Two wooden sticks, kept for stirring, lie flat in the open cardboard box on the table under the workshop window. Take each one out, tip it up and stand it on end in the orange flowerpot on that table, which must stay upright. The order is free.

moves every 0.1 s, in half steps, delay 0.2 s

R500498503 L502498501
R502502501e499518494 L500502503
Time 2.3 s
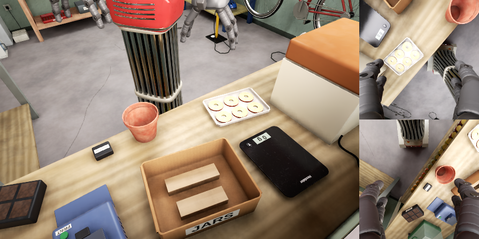C546 R432558408500600500592500460126t518426647i518574647m482574647r482426647e373511464 L519576404500600500408500540126t518574647i518426647m482426647r482574647e587535446

R502512501e497550488 L499514502e499528494
R500530500e497578480 L500528500e498550493
R500544500e497592480 L501542498e498562493
R500554500e497598480 L500552500e499566494
R500554503e500592483 L500554503e500562497
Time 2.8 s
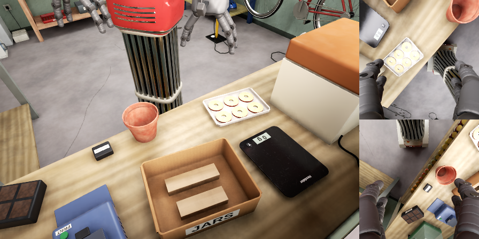C546 R432564407500600500592500460126t518426647i518574647m482574647r482426647e372525461 L519582404500600500408500540126t518574647i518426647m482426647r482574647e587544445

R500550503e501582486 L502550504e500558497
R502546501e502578487 L502546501e500556497
R500544500e504574488 L502546501e498556496
R500544500e503572490 L500544500e498554496
R500546503e504572488 L500544503e498556496
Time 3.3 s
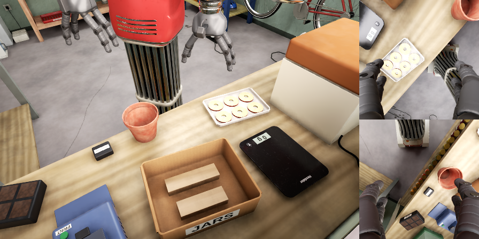C546 R432577407500600500592500460126t518426647i518574647m482574647r482426647e373546457 L519596404500600500408500540126t518574647i518426647m482426647r482574647e587559445

R500542503e506572489 L500542503e498554496
R502534504e507566488 L500536503e498554493
R500522503e506544492 L500522503e498542493
R500508503 Le500522497
hold
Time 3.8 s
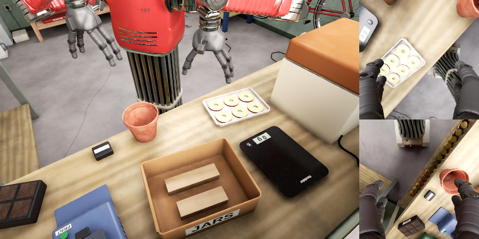C546 R432588408500600500592500460126t518426647i518574647m482574647r482426647e374563454 L520606404500600500408500540126t518574647i518426647m482426647r482574647e587572444

hold
R502500501
hold
L501500496t500498500i500502500m500502500r500498500
R499498504 L502500481500502500500t500494500i500506500m500506500r500494500
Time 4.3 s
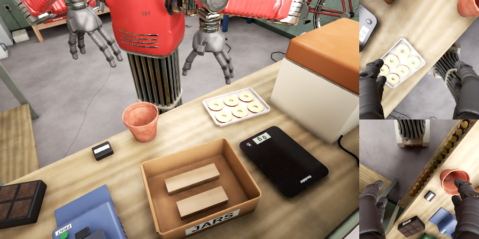C546 R432588408500600500592500460126t518426647i518574647m482574647r482426647e374563454 L519606404500600500408500540126t518574647i518426647m482426647r482574647e587573443

R495498506e488490506 L503502462499506502500t500491500i500509500m500509500r500491500
R488498509e481482508 L506504439497512500500t500490500i500510500m500510500r500490500
R483496512e473484512 L508504420497518500500t500490500i500510500m500510500r500490500
R481498516e470492513 L507506408497524500500t500493500i500510500m500510500r500490500
R478496519e469486514 L507506398494526501500t500494500i500511500m500511500r500489500
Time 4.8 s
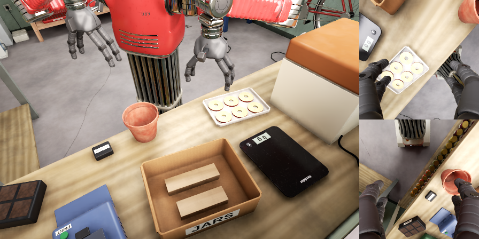C546 R430588409500600500592500460126t518426647i518574647m482574647r482426647e370561456 L520607392500600499412500547108t518562647i518438647m482438647r482562647e583573439

R477498520e468486516 L508508396493530500500t500495500i500511500m500511500r500489500
R476496519e464478521 L510508397493532500500t500494500i500511500m500511500r500489500
R476498519e468480519 L509506399493534502500t500493500i500511500m500511500r500489500
R477498520e472484517 L509506399493536502500t500492500i500511500m500511500r500489500
R481500518e476488515 L510506397492536501500t500492500i500512500m500512500r500488500
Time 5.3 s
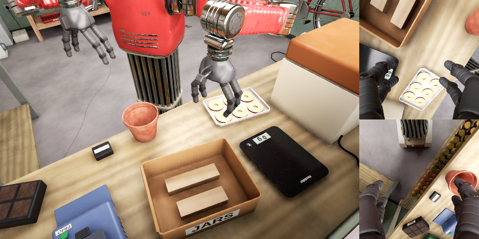C546 R424588414500600500592500460126t518426647i518574647m482574647r482426647e362556460 L522610366498600496427501568082t518552647i518454647m482454647r482546647e574574428

R485496514e478484516 L508506396492534501500t500492500i500505500m500505500r500495500
R489496512e486484512 L508508396493534500500t500492500i500505500m500505500r500495500
R492498507e490486510 L509512399493532500500t500491500i500504500m500504500r500496500
R498498503 L507518405493528500500t500496500
L509522409494526501500t500495500
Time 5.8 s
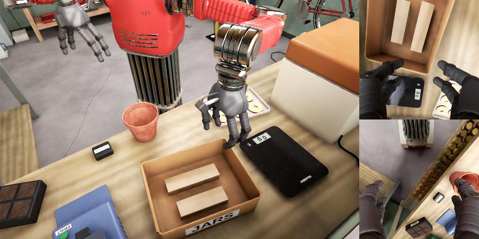C546 R420588417500600500592500460126t518426647i518574647m482574647r482426647e357553464 L524613339495600493451504587058t518539647i518465647m482465647r482535647e560574416

L509532419494522501500t500497499i500504499m500504499r500496499
L506540432494518501500t500493499i500510498m500510498r500490498
L504542455496512499500t500498500i500499500m500499500r500501500
L501534478
L502518494i500495501m500495501r500505501
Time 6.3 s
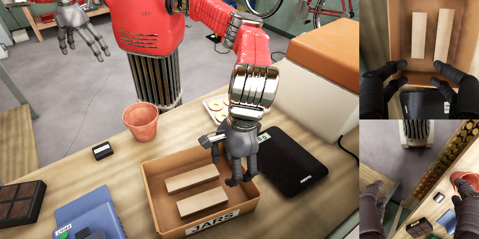C546 R420588417500600500592500460126t518426647i518574647m482574647r482426647e357552464 L525622320492599491467506594044t518532646i518472646m482472646r482528646e540574406

L503504500497500500500
hold
hold
hold
hold
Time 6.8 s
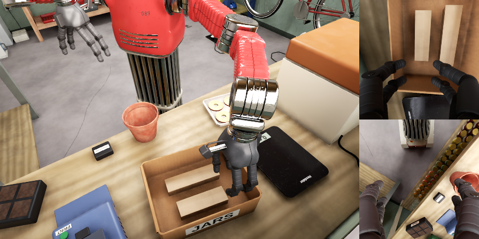C546 R420588417500600500592500460126t518426647i518574647m482574647r482426647e357552464 L526625319492599490468507594050t518533647i518468647m482468647r482532647e540575406

R500496503 L500496503
L499494504
R500494503
hold
R500496503
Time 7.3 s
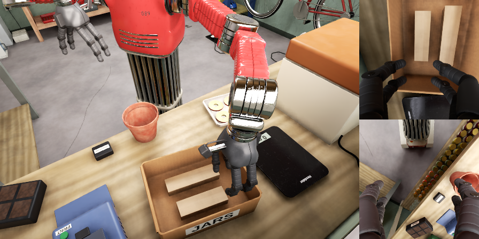C546 R420588417500600500592500460126t518426647i518574647m482574647r482426647e357552464 L525624319492599490468507594050t518533647i518468647m482468647r482532647e540575406

hold
L502506501501500498500
L500522503501500496500
L499546502502500494500
L499568502502500494500
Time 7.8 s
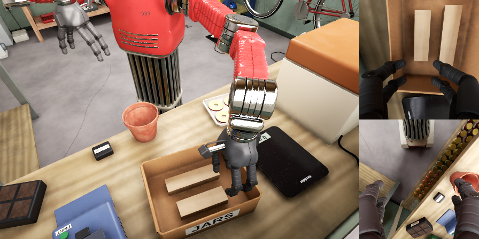C546 R420587417500600500592500460126t518426647i518574647m482574647r482426647e357552464 L525626319494599491468507594050t518533647i518468647m482468647r482532647e540576406

L499572502502500494500
L499562502
L502546501
L502534501
L502524501
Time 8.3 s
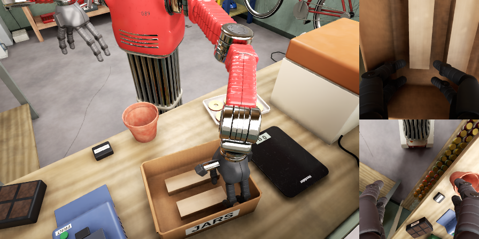C546 R420588417500600500592500460126t518426647i518574647m482574647r482426647e357552464 L525642319498600492468507595050t518533647i518468647m482468647r482532647e538582405

L499512502
hold
L500496503
hold
Lt500497500i500503500m500503500r500497500
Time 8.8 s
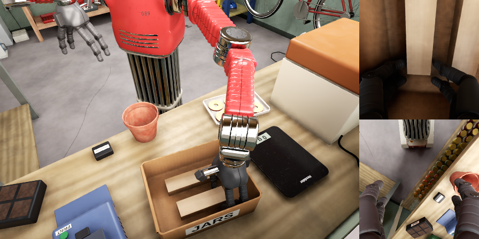C546 R420587417500600500592500460126t518426647i518574647m482574647r482426647e357552464 L525646319497600492468507594050t518533647i518468647m482468647r482532647e537585405

Lt500493500i500507500m500507500r500493500
Lt500490500i500510500m500510500r500490500
Lt500498500i500502500m500502500r500498500
Lt500496498i500507498m500505498r500495498
Lt500496498m500504498r500496498
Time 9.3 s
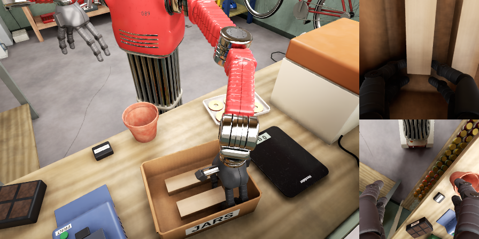C546 R420587417500600500592500460126t518426647i518574647m482574647r482426647e357552464 L525646319497600492468507594040t518527647i518472647m482475647r482525647e537584406

L499488502t500493499i500509498m500506499r500494499
L497472500
L493452500t500494499
L488436499
L484428501
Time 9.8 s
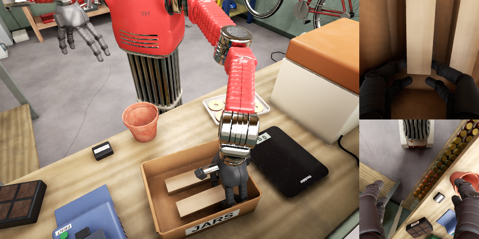C546 R420587417500600500592500460126t518426647i518574647m482574647r482426647e357552464 L525643319498600492468507595038t518527647i518473647m482480645r482520645e537584405

L483428502
L481428506
L478430506
L475428506
L471424508
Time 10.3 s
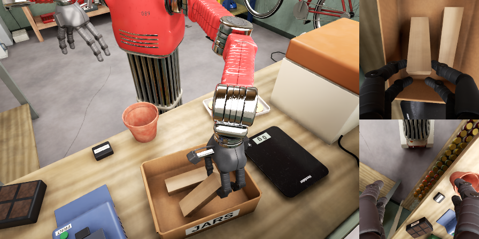C546 R420587417500600500592500460126t518426647i518574647m482574647r482426647e357552464 L521626319498600492468507595038t518527647i518473647m482480645r482520645e536576405

L466418512501500498500
L459406514502500497500
L450404523504500495500
R500498503 L443410535505500494500
L437424550504500491500
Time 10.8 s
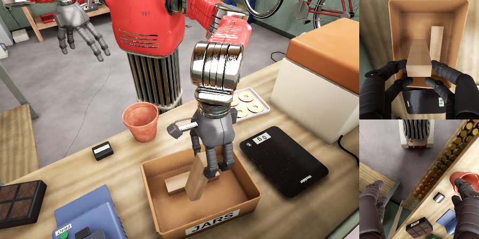C546 R420587417500600500592500460126t518426647i518574647m482574647r482426647e357552464 L510603322499600493468506595038t518527647i518473647m482480645r482520645e530564404

L435444563504500491500
L432460574507500490500e514482508
L432474579507498490500e514476508
L433484585507498490500e514466511
L434492588509500492500e509462512
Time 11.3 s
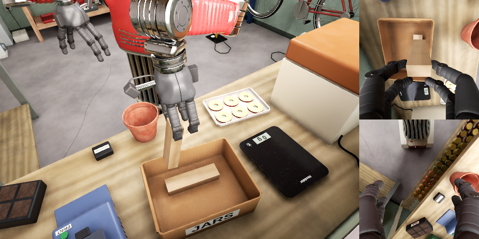C546 R420588417500600500592500460126t518426647i518574647m482574647r482426647e357552464 L494590338508600498468505595038t518527647i518473647m482480645r482520645e531558405

L432496589509500492500e500454513
L431496588509500492500e490450513
L434496588506498492500e484442515
L435496586508498493500e478446516
L436496585506500495500e472450514
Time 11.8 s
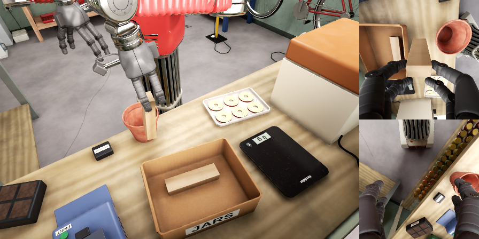C546 R420588417500600500592500460126t518426647i518574647m482574647r482426647e357552464 L477590361517598503468502595038t518527647i518473647m482480645r482519645e530546408

L440496580506500495500e469454514
L451496568e473468509
L463496549502500497500
L477496530
hold
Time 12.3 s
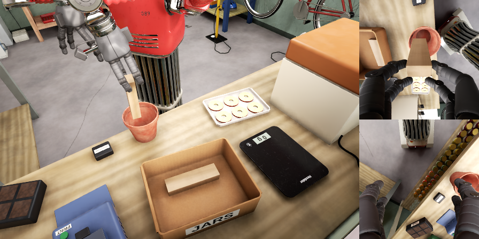C546 R420588417500600500592500460126t518426647i518574647m482574647r482426647e357552464 L463589379522597507468501595038t518527647i518473647m482480645r482519645e524536411

hold
hold
hold
L502514504
L502534504502500497500
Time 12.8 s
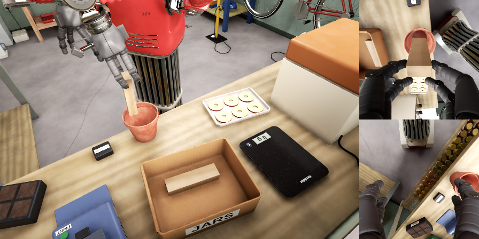C546 R420588417500600500592500460126t518426647i518574647m482574647r482426647e357552464 L462589380522597507468500595038t518527647i518473647m482480645r482519645e523536411

L500558500503500492500
L494572498503500492500
L494582501502500494500e486530485
L499576502
L502562504
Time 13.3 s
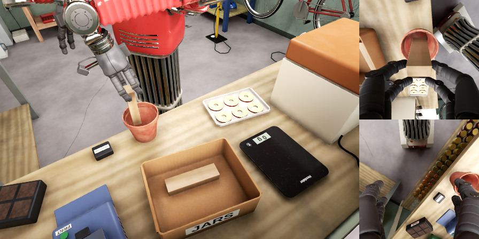C546 R420588417500600500592500460126t518426647i518574647m482574647r482426647e357552464 L461605380527596510468499595038t518527647i518473647m482480645r482519645e520542408

L500548503
L500534500
L502526501
L500514503
L500502503
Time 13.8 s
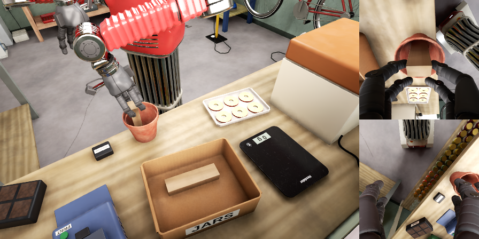C546 R420588417500600500592500460126t518426647i518574647m482574647r482426647e357552464 L461618380527596510468500595038t518527647i518473647m482480645r482519645e520548406

hold
hold
hold
hold
L502500501
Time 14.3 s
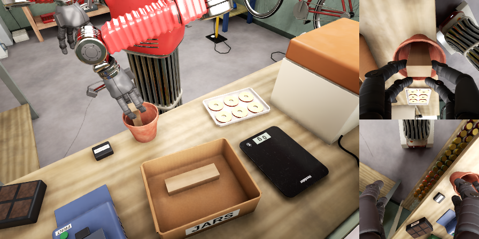C546 R420588417500600500592500460126t518426647i518574647m482574647r482426647e357552464 L461619380527596509468500595038t518527647i518473647m482480645r482519645e520548406

L502506501
L500508503
L500508503
L502496501
L502494501
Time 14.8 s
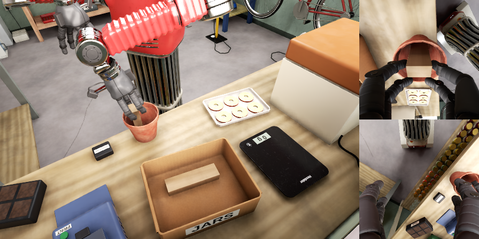C546 R420588417500600500592500460126t518426647i518574647m482574647r482426647e357552464 L461620380527596509468500595038t518527647i518473647m482480645r482519645e520549406

hold
hold
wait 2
Lt500497499i500505499
Lt500499500i500501500
Lt500501500i500499500m500499500r500501500
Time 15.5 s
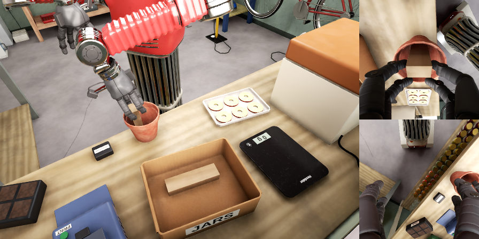C546 R420588417500600500592500460126t518426647i518574647m482574647r482426647e357552464 L461620380527596509468500595039t518527647i518472647m482480645r482519645e520549406

hold
Lt500501500i500499500m500498500r500502500
Lt500501500i500499500m500498500r500502500
Lt500504500i500496500m500495500r500505500
Lt500507500i500493500m500489501r500511501
L500498503t500505500i500495500m500489501r500511501
Lt500502500i500498500
hold
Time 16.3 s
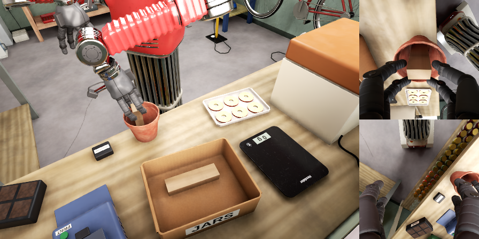C546 R420588417500600500592500460126t518426647i518574647m482574647r482426647e357552464 L461620380527596509468500595051t518533647i518467647m482473646r482527646e520549406

Lm500498500r500502500
hold
Lm500499500r500501500
hold
hold
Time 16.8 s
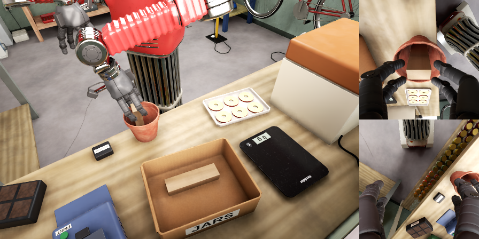C546 R420588417500600500592500460126t518426647i518574647m482574647r482426647e357552464 L461620380527596509468500595053t518534647i518466647m482467646r482533646e520549406

hold
hold
hold
L502480501t500501499i500499499m500498500r500502500
L503462500t500501499
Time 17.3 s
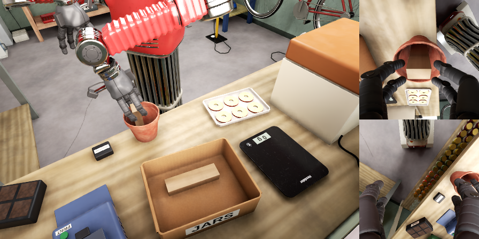C546 R420588417500600500592500460126t518426647i518574647m482574647r482426647e357552464 L461620380527596509468500595053t518534647i518466647m482467646r482533646e520549406

L512442494t500501500i500499500
L526436485500500503500
L554446465501500506500
L577464448501500508500
L590484440502500511500e564510511
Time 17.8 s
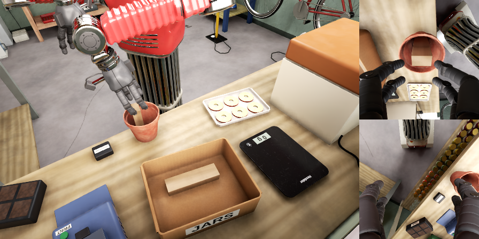C546 R420588417500600500592500460126t518426647i518574647m482574647r482426647e357552464 L464610379526596509468499595055t518535646i518465647m482465646r482535646e523545407

L595492437502500514500e565510514
L591496439502498514500
L591496439502498514500
L593498437502498514500
L593498437500500513500
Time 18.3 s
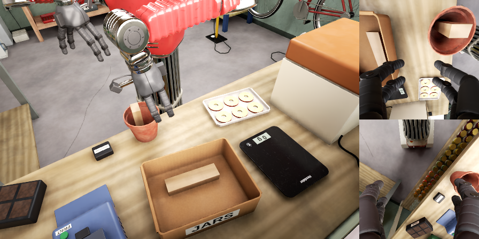C546 R420588417500600500592500460126t518426647i518574647m482574647r482426647e357552464 L485606363516598511468494595055t518535647i518465647m482465646r482535646e538547410

L593498437500500513500
L591504439500500513500
L590518440500498513500
L581538446502498511500
L564558458501500508500
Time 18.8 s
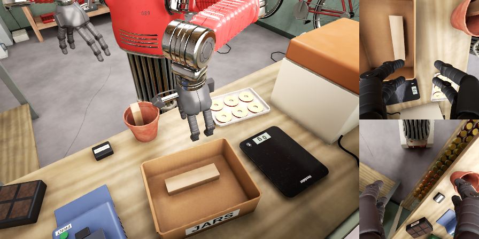C546 R420588417500600500592500460126t518426647i518574647m482574647r482426647e357552464 L510607345502599514468488594055t518535647i518465647m482465646r482535646e545555410

L541572473500500507500
L518562489499500504500e499524494
L507546498
L499520502
hold
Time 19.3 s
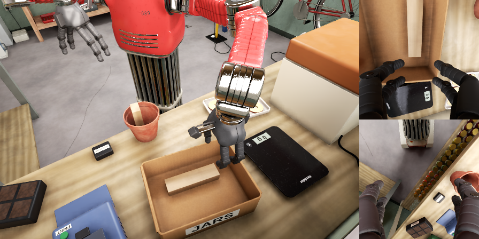C546 R420588417500600500592500460126t518426647i518574647m482574647r482426647e357552464 L522622337495599515468484594055t518535647i518465647m482465646r482535646e543562408

hold
hold
L502514501
L502538501
L502564501
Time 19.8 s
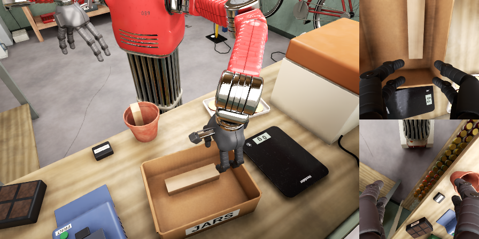C546 R420588417500600500592500460126t518426647i518574647m482574647r482426647e357552464 L522625337495599515469485594055t518535647i518465647m482465646r482535646e544563408

L502574501
L500570503
L502554501
L502540501
L500530503
